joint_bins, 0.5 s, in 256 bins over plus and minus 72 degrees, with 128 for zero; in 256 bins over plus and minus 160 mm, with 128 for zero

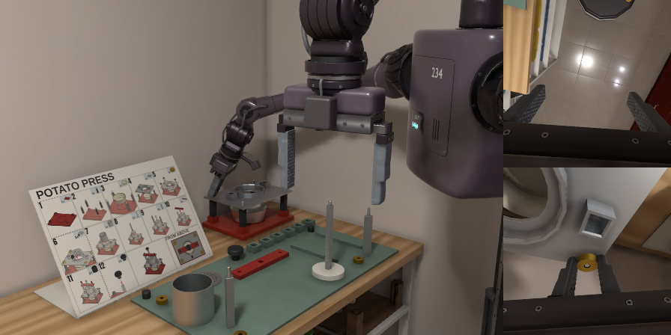R joints 45 76 -59 58 -48 -2 91, 502 -677 121, 39 -17 -90, 39 92 -1, 26. L joints 167 51 -144 123 -82 41 -165, 376 277 423, 0 0 -100, -78 62 0, 110. Torso joints 864. Base. Camera 531 887 615, -9 -96 -26, -100 10 -1

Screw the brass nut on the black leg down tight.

135 110 139 118 107 81 197 43 128 128 128 128 128 128 128 255 128 128 128 128
